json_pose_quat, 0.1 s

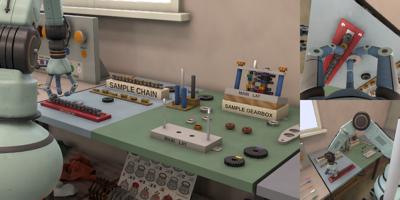R 366 322 37, 0 1 -100, 100 -2 0, 32, tips 0 -25 136, 20 12 133, -20 12 132. Base. Camera -635 -969 480, 73 62 -28, 64 -77 -1
{"arm": {"position": [0.366, 0.322, 0.037], "rotation": [0.003, -0.712, -0.702, -0.002], "gripper": 0.032, "thumb": [0.000, -0.025, 0.136], "index": [0.020, 0.012, 0.133], "middle": [-0.020, 0.012, 0.132]}, "base": [0.000, 0.000, 0.000]}

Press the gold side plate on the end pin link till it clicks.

{"arm": {"position": [0.366, 0.322, 0.040], "rotation": [0.003, -0.711, -0.703, -0.002], "thumb": [0.000, -0.024, 0.133], "middle": [-0.019, 0.012, 0.132]}}
